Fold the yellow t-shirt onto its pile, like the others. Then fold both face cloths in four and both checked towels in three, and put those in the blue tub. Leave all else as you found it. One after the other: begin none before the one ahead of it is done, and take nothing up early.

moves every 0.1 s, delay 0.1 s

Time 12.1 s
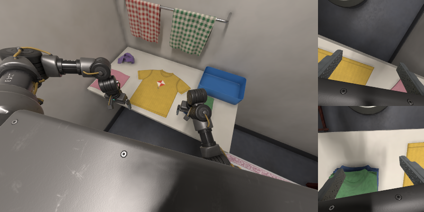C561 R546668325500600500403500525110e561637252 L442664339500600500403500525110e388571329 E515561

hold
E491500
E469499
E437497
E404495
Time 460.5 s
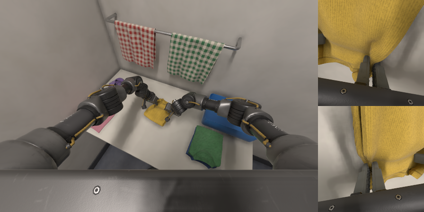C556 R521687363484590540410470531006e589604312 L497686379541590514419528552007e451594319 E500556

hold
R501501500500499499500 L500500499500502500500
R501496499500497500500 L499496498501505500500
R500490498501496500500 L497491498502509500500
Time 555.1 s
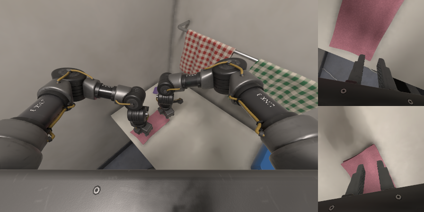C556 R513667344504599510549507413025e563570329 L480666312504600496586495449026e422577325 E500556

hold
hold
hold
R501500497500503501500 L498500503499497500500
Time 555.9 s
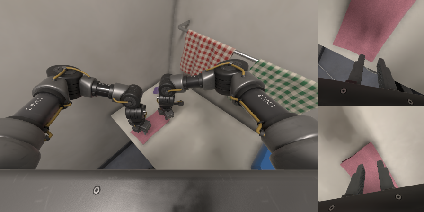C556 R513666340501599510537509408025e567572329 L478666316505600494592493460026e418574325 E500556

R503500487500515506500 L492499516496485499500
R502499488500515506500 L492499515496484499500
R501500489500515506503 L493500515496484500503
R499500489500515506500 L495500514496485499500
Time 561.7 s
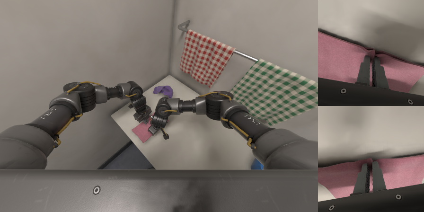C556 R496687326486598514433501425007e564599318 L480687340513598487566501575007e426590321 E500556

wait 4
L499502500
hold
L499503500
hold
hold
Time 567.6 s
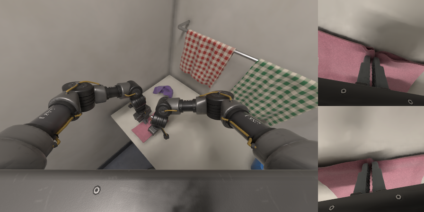C556 R496685326486598514433501425006e564597318 L480684340514598486566501575006e424588321 E500556

R502473498 L501474498498501499500
R503471497e503483509 L502471498
R503471497501500501500e501474513 L503471498498500499500
R504472497e500467515 L503472497
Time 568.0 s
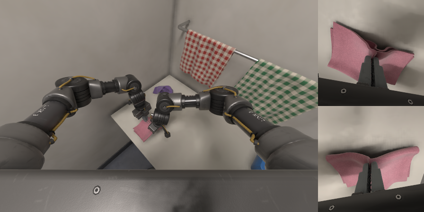C556 R497673325485598516433501425004e566589322 L481673339515598484567502574003e421582323 E500556

R505472495e500466514 L504471495499500499500e495478507
R506472493501500501500e500466512 L505471494499500499500e497470509
R507474492e501469510 L506474493498500499500e499472508
R508478493e502475507 L506477493e500480505
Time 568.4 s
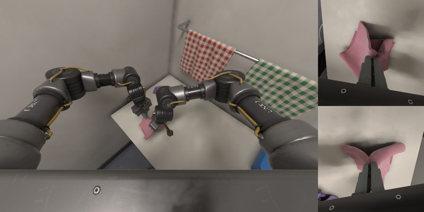C556 R499661323483597518433502426004e567575328 L483661337517597483567502574003e419572326 E500556

R506483494500499500500e501481505 L505482495e500486503
R504488496e500485504 L503488496e500487502
R502494497500500500500e500491502 L501494498
R501498499
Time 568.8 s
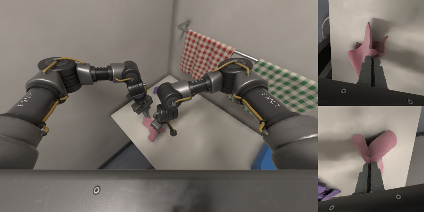C556 R501654321482597518434502425004e567569329 L485654334518597482567502574003e419567327 E500556

L500500500
hold
L499501500500500500500
hold
hold
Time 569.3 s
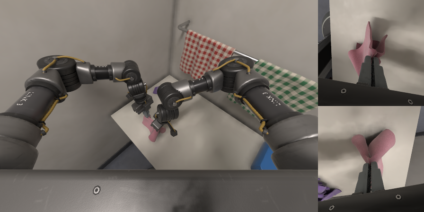C556 R501654320482597518434502425004e567569329 L485654334518597481567502574003e419567327 E500556

hold
L500500500
hold
R501499500500499500500 L500499500500499500500
R503496502500497500500 L501497501500497500500
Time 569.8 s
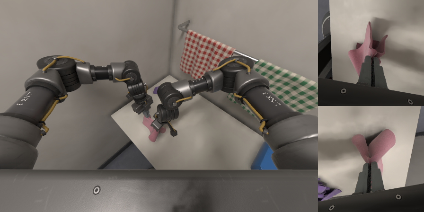C556 R501654320482597518434502425004e568569329 L485654334518597481567502574003e419567327 E500556

R506493505500494500500 L503494501500494500500
R509490508500490500500 L505491502500490500500
R512488511500487500500 L507488502500487500500
R513486512500485500500 L509486502501485500500
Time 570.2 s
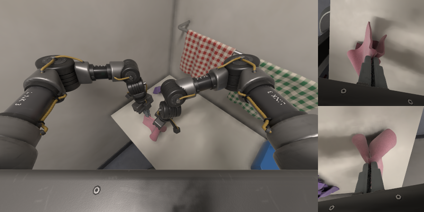C556 R504651323480597516442502418003e575565330 L487651335520597483558502582003e418566327 E500556

R514485513499484500500 L510486502501484500500
R514485513499484500500 L510486502500484500500
R513487513500484501500 L509487502500484499500
R513489512500484501500 L509489502501484500500
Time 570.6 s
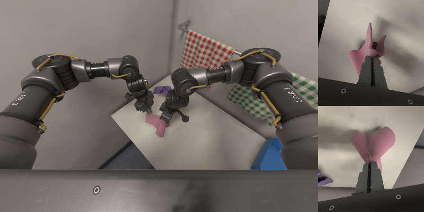C556 R510645329477597510463501407003e585560329 L491645336524597489537501593003e418565327 E500556

R512490512500484500500 L509490502500484500500
R511491511500484500500 L510492502500484500500
R511493511499484500500 L510493501501484499500e503492502
R510494510499484500500 L509494501501484500500e505488503
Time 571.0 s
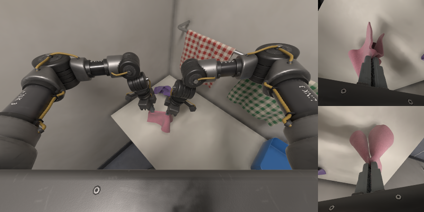C556 R515641334475597504486500401003e591556328 L495641337526597496514501599003e419564328 E500556

R510495510500484500500 L509495501500484500500e506493502
R510495511501484500500 L510496501500484500500e509497502
R509495511500484500500 L510496500500484500500
R508496511500484500500 L509496500500484500500
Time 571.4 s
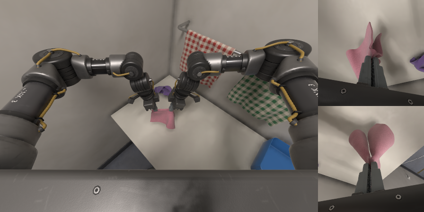C556 R519638339475597498510500401003e594553328 L499639337526597503490500599003e423561329 E500556

R508496511500484500500e499490501 L509496501500483500500
R507497511500483500500e498490501 L510496501500483500500e511493502
R506496511500483500500e494491502 L510497500500484500500e513488503
R506497511500484500500e494492502 L510497500500484500500e514492502
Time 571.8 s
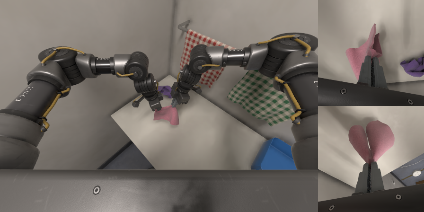C556 R523637343476597491534500406003e593549328 L503637338525597509466500594003e428559330 E500556

R505497511500484500500e491493502 L510497500500484500500e514493502
R504498511500484500500e489492503 L510498500500484500500e516490502
R503498510501484500500 L509498499500485500500e518489501
R503499509501485500500 L509498499500485500500e516493501
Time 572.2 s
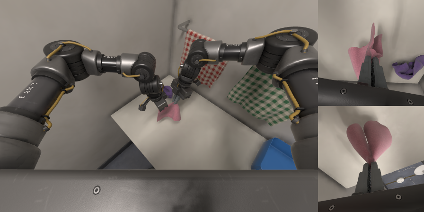C556 R525636348478597485556500417003e588546329 L507637338522597514445500583003e435555330 E500556

R503499508500488499500 L508499499500487500500e513496501
R502500506500491499500 L506500499500490500500e513496500
R500499504500493500500 L504499500500493500500e509493500
R500500501
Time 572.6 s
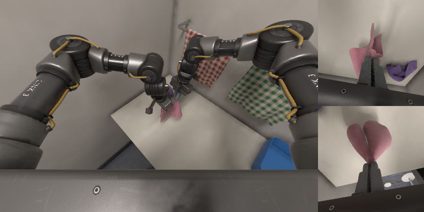C556 R525636351481597482569500427003e584544330 L511636337519597518431500572003e440553331 E500556

hold
R500499500
hold
hold
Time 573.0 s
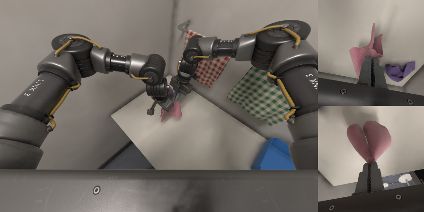C556 R526636352482597482570500429003e584544330 L511636337519597518430500571003e440553331 E500556

hold
hold
hold
hold
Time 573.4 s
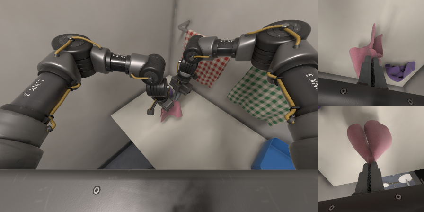C556 R526636352482597482570500428003e584544330 L511636337519597518430500571003e440553331 E500556

hold
hold
hold
hold
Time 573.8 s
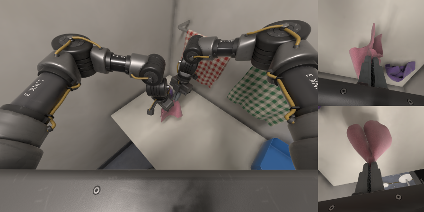C556 R526636352482597482570500428003e584544330 L511636337519597518430500571003e440553331 E500556

hold
hold
R499505498 L498505498
R497511496 L497510496
R495516494 L495516494
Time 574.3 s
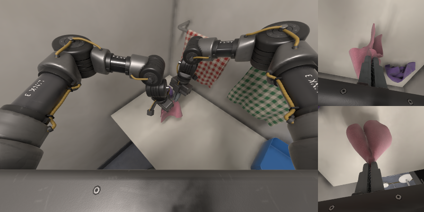C556 R525638351482597482570500428003e584546330 L510638337519597518430500571003e439554331 E500556

R493520492 L492520492
R490523489 L489522488
R487523486 L487522485
R485522484 L485523483
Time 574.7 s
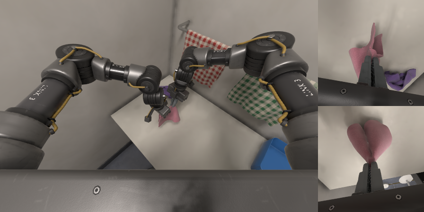C556 R521648346482597482570500429003e581553330 L506647332519596518430500571003e436562330 E500556

R484521483 L484522483
R484520482 L484521483
R483521482 L483521482
R483521483 L483521482e489514496
